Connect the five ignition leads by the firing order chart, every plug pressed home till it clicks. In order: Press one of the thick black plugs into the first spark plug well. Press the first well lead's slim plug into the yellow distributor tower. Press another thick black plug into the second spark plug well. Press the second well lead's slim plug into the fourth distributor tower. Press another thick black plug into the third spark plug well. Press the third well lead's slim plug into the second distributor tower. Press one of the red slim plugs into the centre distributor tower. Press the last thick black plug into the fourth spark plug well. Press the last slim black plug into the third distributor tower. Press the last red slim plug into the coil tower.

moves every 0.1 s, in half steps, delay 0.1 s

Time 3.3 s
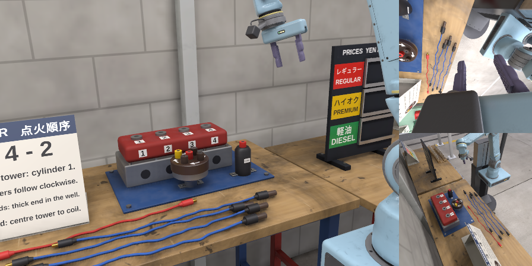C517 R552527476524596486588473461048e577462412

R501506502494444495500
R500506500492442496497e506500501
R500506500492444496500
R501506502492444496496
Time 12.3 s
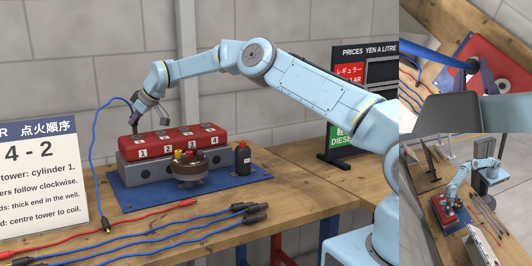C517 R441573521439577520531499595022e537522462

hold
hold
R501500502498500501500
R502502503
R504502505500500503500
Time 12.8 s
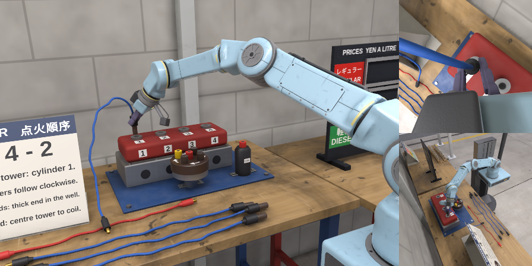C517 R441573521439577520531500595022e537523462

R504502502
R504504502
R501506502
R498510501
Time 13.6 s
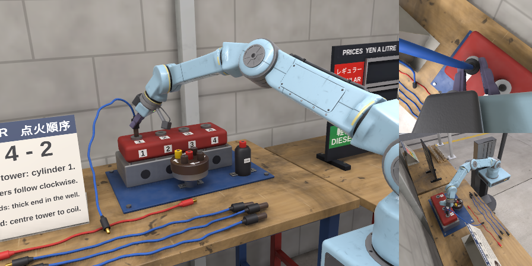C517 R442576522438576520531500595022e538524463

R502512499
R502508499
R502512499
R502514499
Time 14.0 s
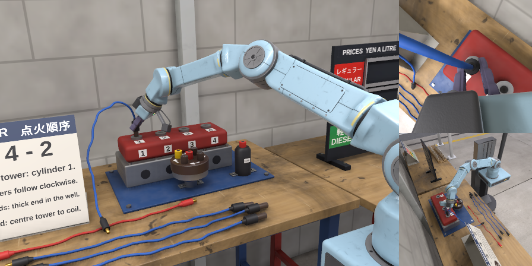C517 R442578522438576520531500595022e538524464

R502516499
R502518499
R502516499
R502518499
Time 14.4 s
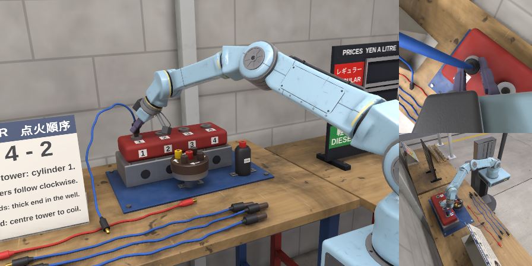C517 R442580522437575520531500595022e538525464

R502522499
R502526499
R502530499
R502534499
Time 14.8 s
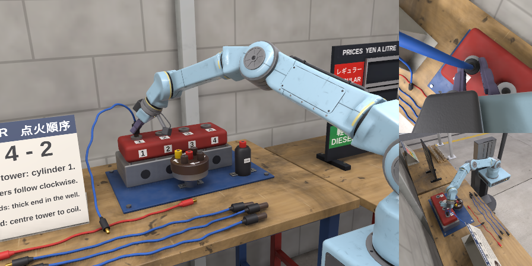C517 R442580522437575521531499595022e538525464

R498502501500500500500
R500498500497500500500
hold
hold
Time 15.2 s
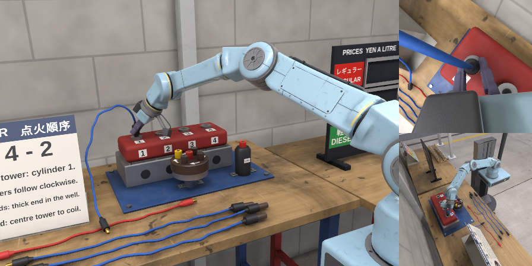C517 R442581522437575520531500595022e538526464

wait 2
R500496500500500500500
R500498500499500498500
R502502499
R502508499
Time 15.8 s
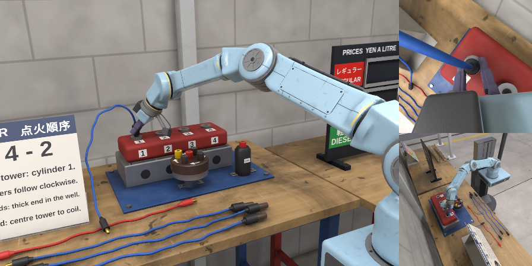C517 R442581522438576519531501595022e538526464

R502512499
R502518499
R500522500
R500528500
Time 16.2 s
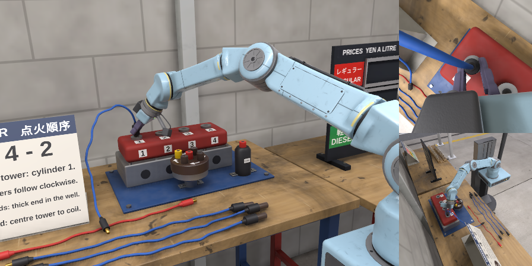C517 R442581522437575520531500595022e538526464

R500532500
R500530500
R502530499
R502536499
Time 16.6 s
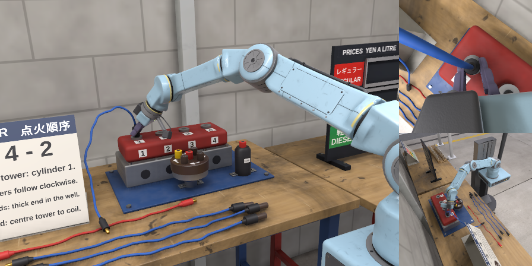C517 R442582522437575520531500595022e538526464

R502540499
R502542499
R500502500498500497500
hold
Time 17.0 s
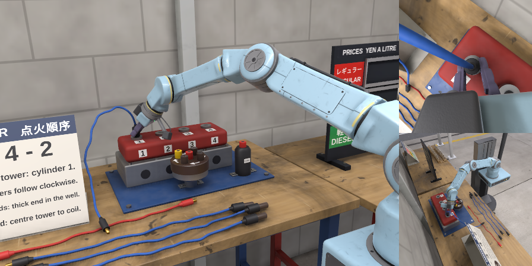C517 R442583522436574521531499595022e538526464

hold
hold
hold
hold
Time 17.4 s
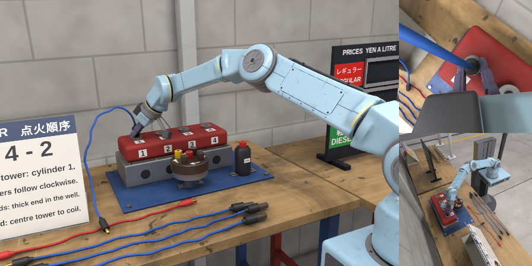C517 R442583522437575520531500595022e538526464

R502502499497500500510
R502502499496500498507
hold
hold
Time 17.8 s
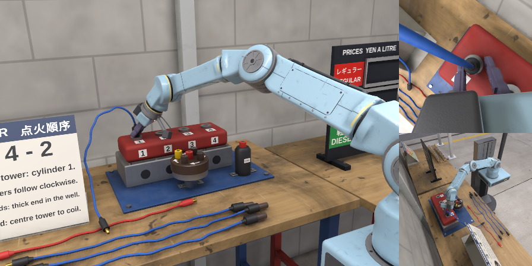C517 R442583522438576519531501595032e538527464

R506494498
R514482492
R519474483499502498500
R521476474498504497500
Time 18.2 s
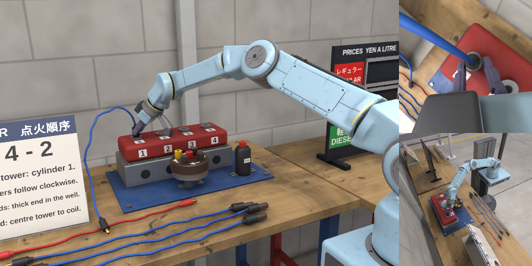C517 R445580520438576519531501595029e540521464

R515486453493506490500
R507498427484510482500
R497510400476514475500
R488522386473518471500
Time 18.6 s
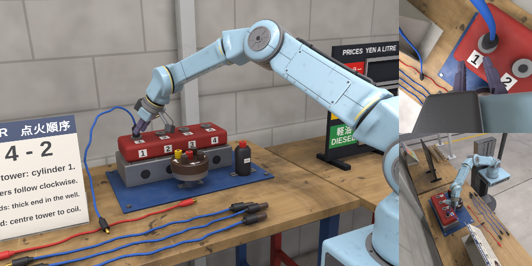C517 R447579505449585515539507592029e538510455

R483530382471520469503
R478534379471520469500
R476540380471520472500
R473544382469522476500
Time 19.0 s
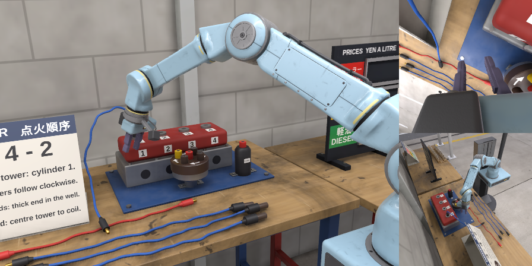C517 R443586479471596502555515582032e526509443

R473550382463524475500
R474552387459522473500
R476554393458520471500
R475552401459518473500
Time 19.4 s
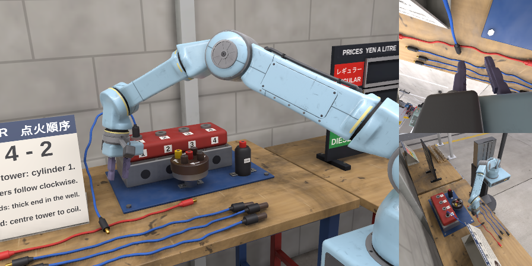C517 R438597454489597477572524565032e515520436

R477548420467514477500
R478546444478510484500
R482540466486506491500
R489532488492502496500
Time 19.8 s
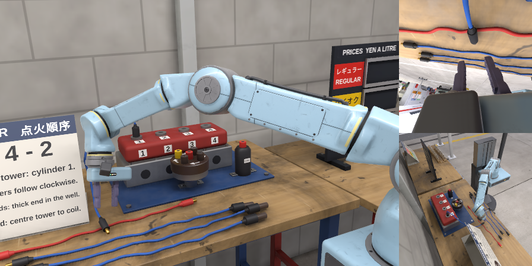C517 R433607441499592461580524555032e507536433

R493520500
R496508501
hold
R500500500
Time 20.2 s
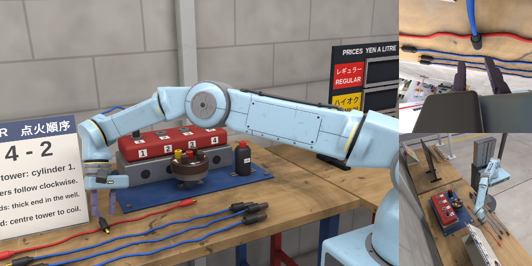C517 R432609441499591460580525554032e506540433

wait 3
R502504503499502498500
R505510506497504500500
R503522510496504498500
R500528510496504498500
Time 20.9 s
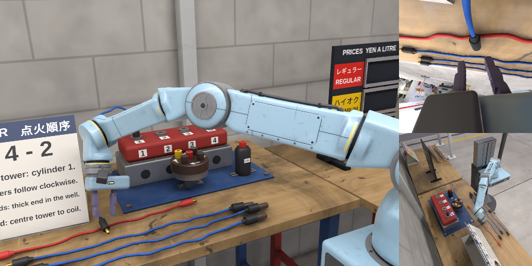C517 R433611442499591458582525552032e506543434

R495534506
R492528506
R492522503
R496514501
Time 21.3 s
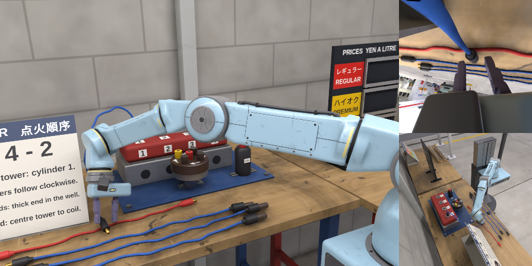C517 R432617443499590457582525551032e505552434

R502508503
R508508507
hold
R504508505500500500469
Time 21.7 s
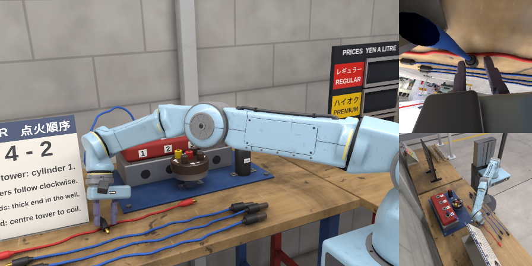C517 R432618444499590457582525551030e505551434

hold
hold
R499504498
hold
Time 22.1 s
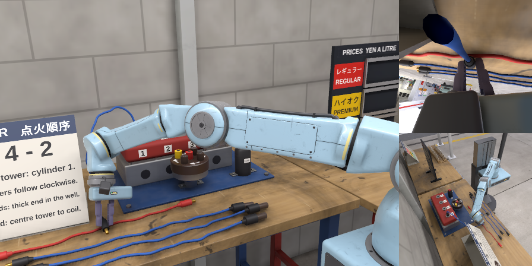C517 R433619444499590457583525551017e505552434

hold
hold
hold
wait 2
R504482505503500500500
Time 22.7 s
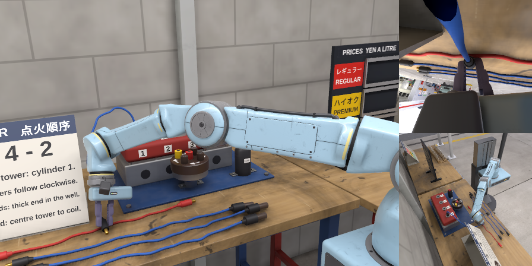C517 R432619444499590457582525551016e505551434

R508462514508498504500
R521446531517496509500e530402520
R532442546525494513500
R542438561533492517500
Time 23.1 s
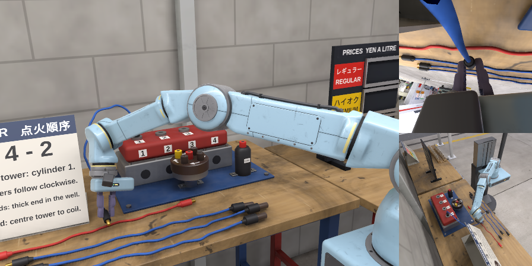C517 R436610449495594465580524555017e511533438

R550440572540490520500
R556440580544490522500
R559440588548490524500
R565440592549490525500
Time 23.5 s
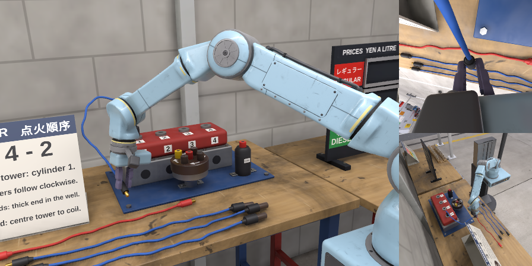C517 R446597465481598494572518567017e524507438

R567442592549488528500
R569444591546488530500
R572446588544488532500
R571454584540490533500
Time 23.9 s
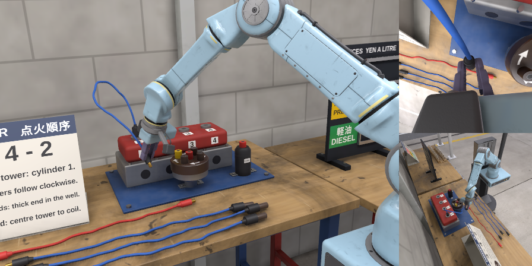C517 R461585485459588525563507578016e541491439

R567464578535494533500
R559480568530496530500
R547498552524496525500
R532510536518498517500
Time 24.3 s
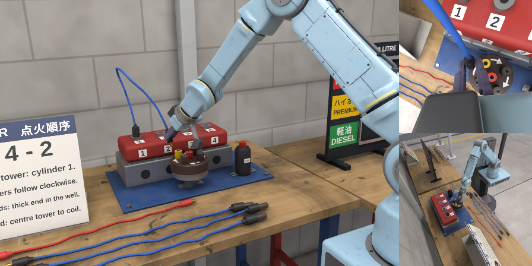C517 R475579501440568542558501582016e553488445

R515518516509500508500
R504518505
hold
hold
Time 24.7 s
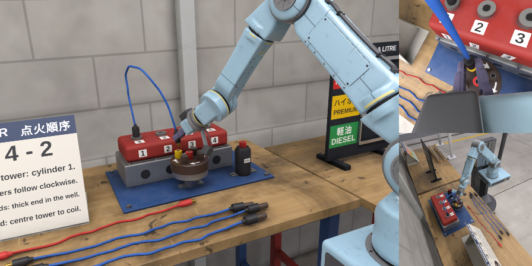C517 R478582505435561545557500582016e553489448

hold
hold
hold
hold
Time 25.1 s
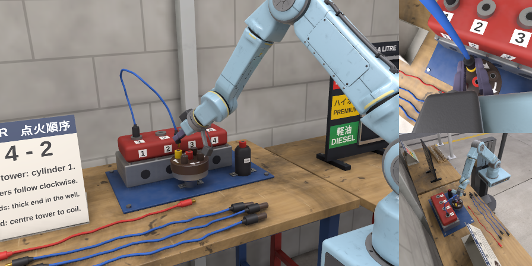C517 R478582505436562545557500582016e553489448

hold
hold
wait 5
R500500500501500502500
R502504499505500506500
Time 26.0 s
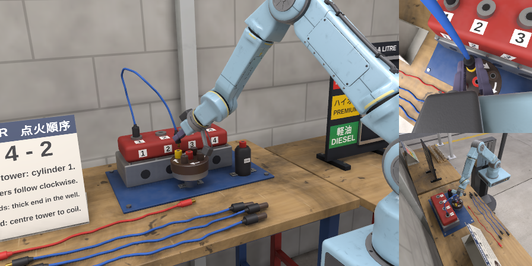C517 R478582505435561545557500582016e553489448

R500506497508500514500
R499506496511500517500
R502508496509500516500
R500508497506500508500
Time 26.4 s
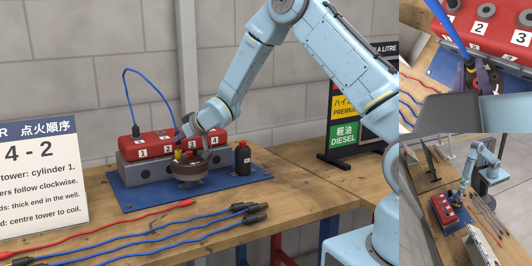C517 R478583504430552549557500582016e552491449

R500510500
R500510500
R500510500
R500510500
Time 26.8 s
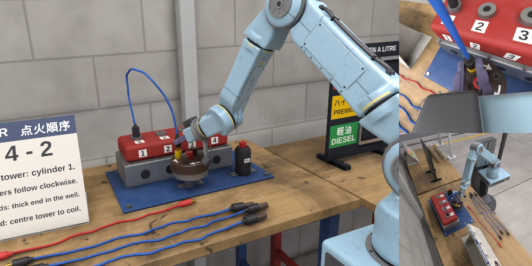C517 R478585504429549550557500582016e551493450

R500512500
R500512500
R500514500
R502514499
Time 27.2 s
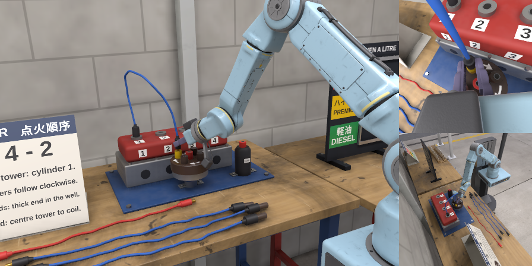C517 R478587504429549550557500582016e550494451

R500518500
R500520500
R500522500
R500526500
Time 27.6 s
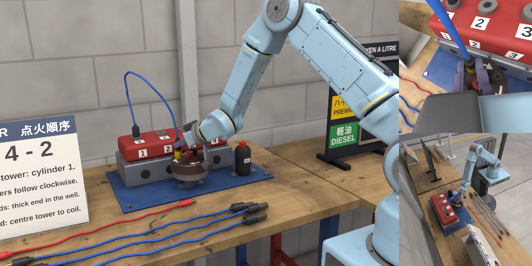C517 R478588504428548551557499582016e550495451

R500526500
R502528499
R498502501500500500500
R500502500496500498500
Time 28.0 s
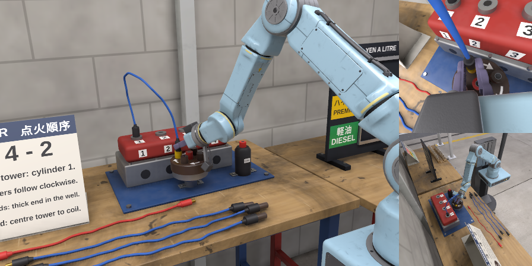C517 R478588504428547551557499582016e550496452

hold
R500502500
hold
hold
R500502500499500498510
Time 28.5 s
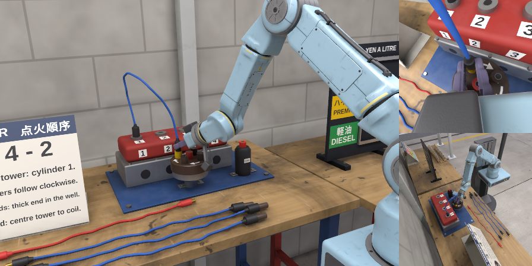C517 R478588504428548550557500582016e550495452

R502502499496500498507
hold
hold
hold
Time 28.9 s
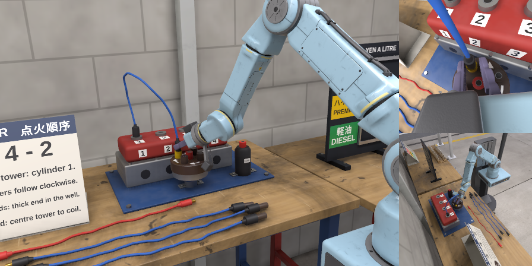C517 R478589504428549549557501582023e550495452

R507494492
R517488482
R526486475499500496500
R531488471499498488500
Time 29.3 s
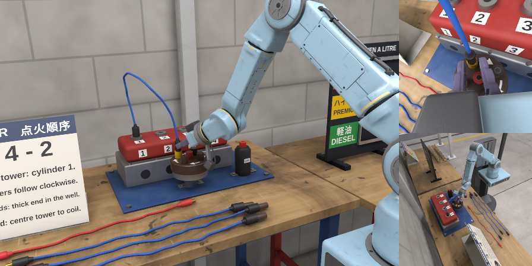C517 R482587501429550549557500582023e552492449

R535494463496492478500
R540502454495486466503
R542510450493484455500
R544516449491482449504
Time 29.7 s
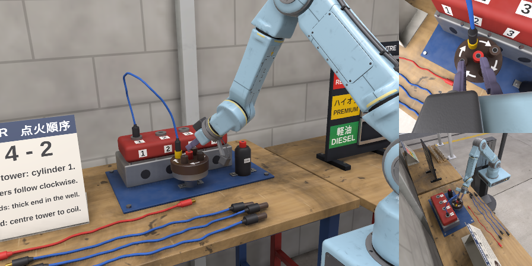C517 R491587491439568542549490587026e554483441

R543520447492480446500
R544520449490478444500
R540522450490480444500
R544524452490480444504
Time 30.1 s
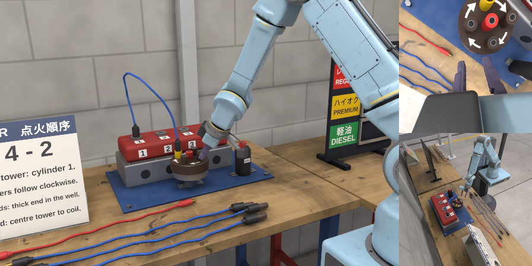C517 R500591480466589530528480594029e554479434

R543526447490478444500
R546526445490478444503
R550530440492478443500
R553536434493478445500
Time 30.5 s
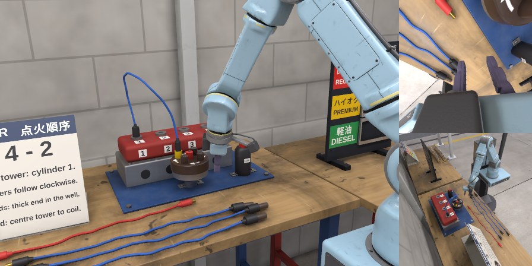C517 R511597468502598521503479598036e547480429

R546534445495480444500
R535524463496484442500
R524516479496484442500
R519514483496484442500
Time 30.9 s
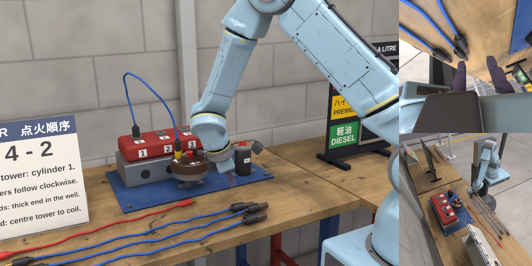C517 R520602460539590521482485597036e535487425

R516514485496486445500
R514516489497488450500
R513520490497488457500
R510526493499490466500
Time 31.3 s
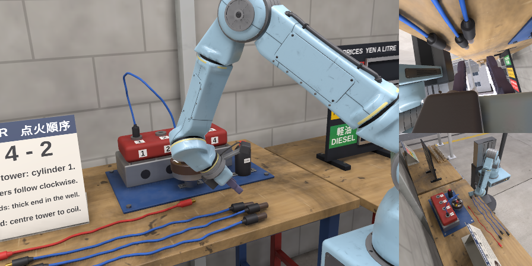C517 R523606457567570525469496595036e521498422

R506528495499494478500
R503528498500498490500
R502518499
hold
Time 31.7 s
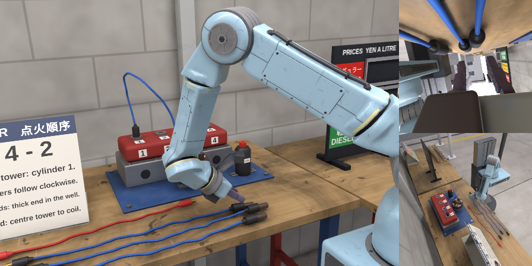C517 R524611457573563527466499594036e515506422

hold
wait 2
R494506502
R485510504498502501500
R472518506497504502500
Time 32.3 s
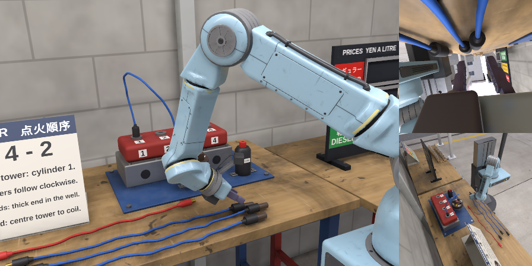C517 R523612457573563526466499594036e515507422

R465524507498506504500
R471530505500506503500
R482532503
R491526502
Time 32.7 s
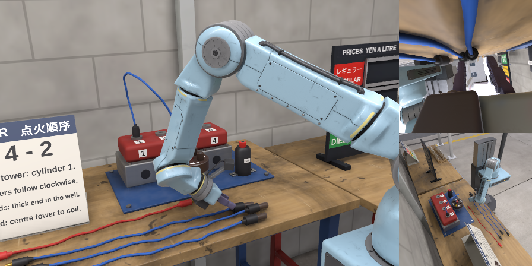C517 R517617458573564523470500595036e512514424

R497516500
R503508498
R507504500
R518500504
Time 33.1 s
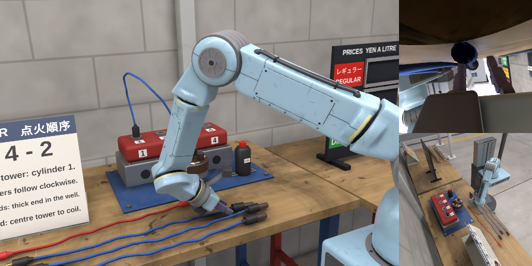C517 R516620458573565523470500595036e511515425

R532500509
R533500510
R527502509e511496517
R516502508
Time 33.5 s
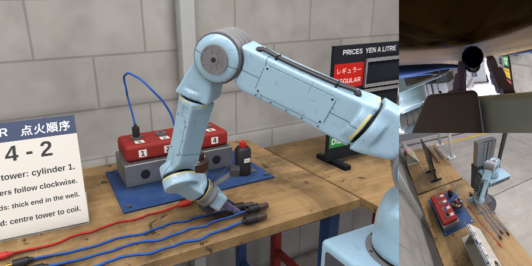C517 R522621460573565523470500595036e513514427

hold
R502502503500500500464
hold
hold
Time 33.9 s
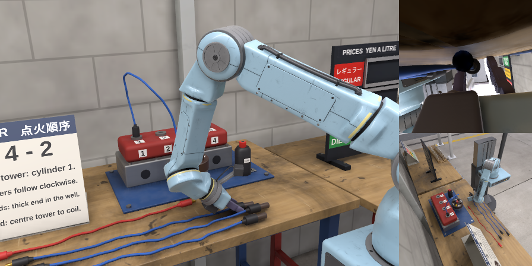C517 R524621460573565523470500596029e513514428

hold
hold
hold
hold
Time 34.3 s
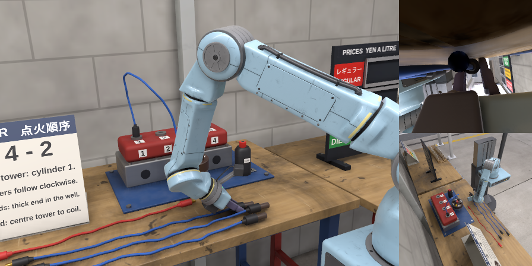C517 R524621460573565523470500596022e513514428

hold
R504482502500500503500
R508460504499498508500
R519438508497496520500
R528424514496494531500
